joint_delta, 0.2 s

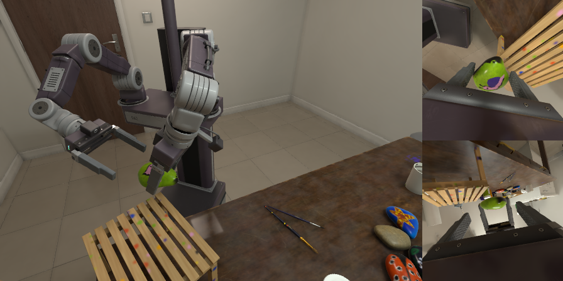R joints -14 47 81 80 66 -123, 500 163 969, 0 93 -38, -100 0 0, 110. L joints 24 44 60 24 87 -117, 498 264 939, 0 -44 -90, 100 0 0, 82. Torso joints 557. Camera 827 547 1313, -77 -33 -55, -38 93 -4

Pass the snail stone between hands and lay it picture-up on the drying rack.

R465525479522472501500 L501500498502503500490
